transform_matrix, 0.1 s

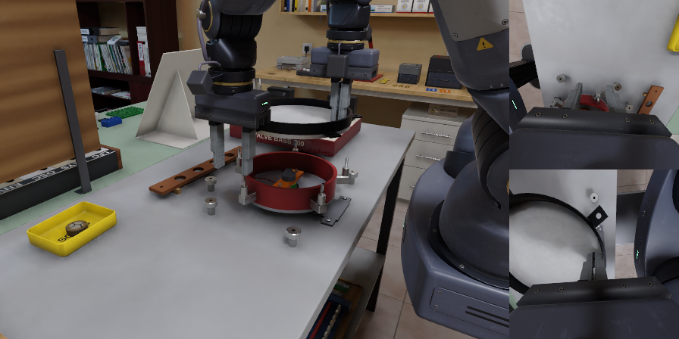R 334 -13 191, -1 -1 -100, -100 0 1, 3. L 440 192 141, 0 0 -100, 100 0 0, 44. Base. Camera 142 644 369, 45 -80 -40, -87 -50 1
right matrix: -0.001 -1.000 -0.008 0.334 -1.000 0.001 -0.010 -0.013 0.010 0.008 -1.000 0.191; gripper: 0.003
left matrix: 0.002 1.000 0.001 0.440 1.000 -0.002 0.003 0.192 0.003 0.001 -1.000 0.141; gripper: 0.044
base: 0.000 0.000 0.000

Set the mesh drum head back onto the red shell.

right matrix: 0.000 -1.000 0.000 0.334 -1.000 0.000 -0.005 0.007 0.005 0.000 -1.000 0.157; gripper: 0.000
left matrix: 0.001 1.000 0.000 0.440 1.000 -0.001 0.003 0.192 0.003 0.000 -1.000 0.141
